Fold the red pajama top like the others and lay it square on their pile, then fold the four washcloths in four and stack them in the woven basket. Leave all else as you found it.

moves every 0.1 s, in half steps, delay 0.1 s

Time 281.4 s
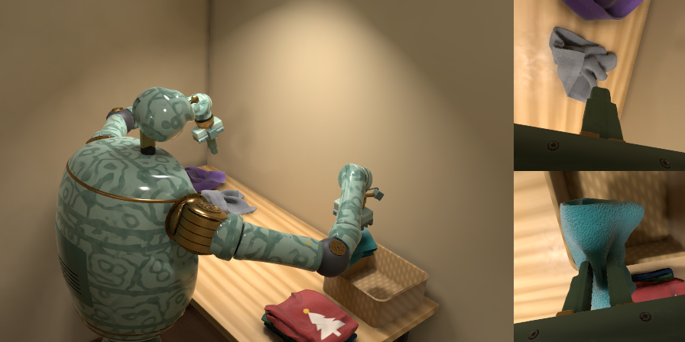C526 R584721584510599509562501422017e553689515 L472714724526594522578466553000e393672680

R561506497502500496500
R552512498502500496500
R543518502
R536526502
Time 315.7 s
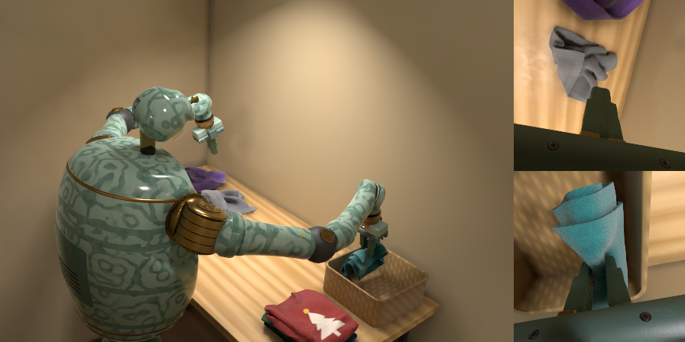C526 R599739598513599511436500577016e548692533 L472714724526594522578466553000e393672680

R506530491
R514532481
R519526475497500495500
R524522471492502491500
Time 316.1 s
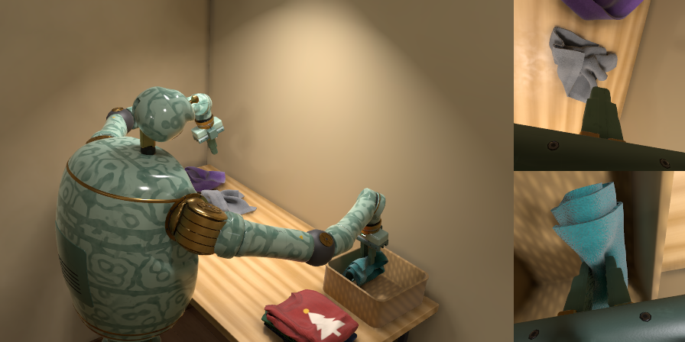C526 R601746596514599510436501577016e548695533 L472714724526594522578466553000e393672680

R526520468490502492500
R526518468490500492500
R526516468489500491500
R526516468490500490500
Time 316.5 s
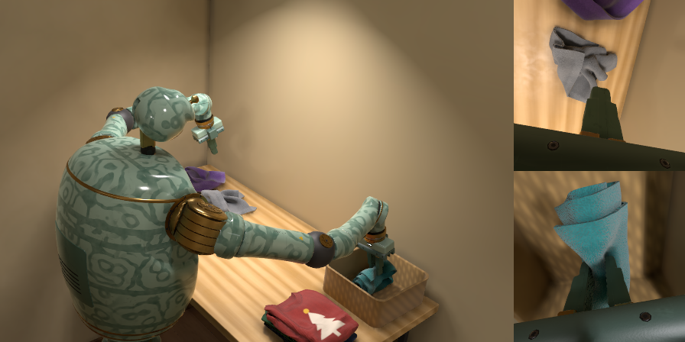C526 R607750589520598503437511577015e548695533 L472714724526594522578466553000e393672680

R526514468490500490500
R525514469490498492500
R521512474494500495500
R517508479
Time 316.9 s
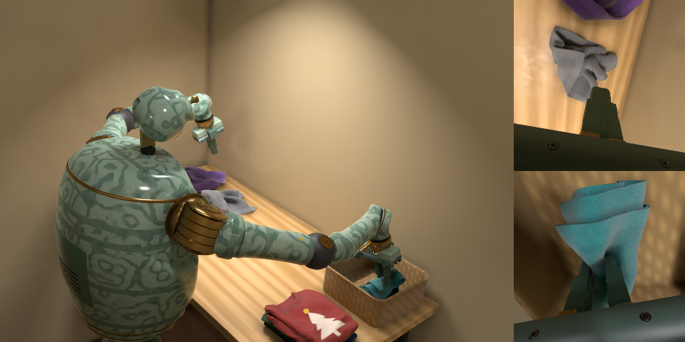C526 R612754582525597496437520575015e548696532 L472714724526594522578466553000e393672680

R514506481
R511504485
hold
R501498497499500498500
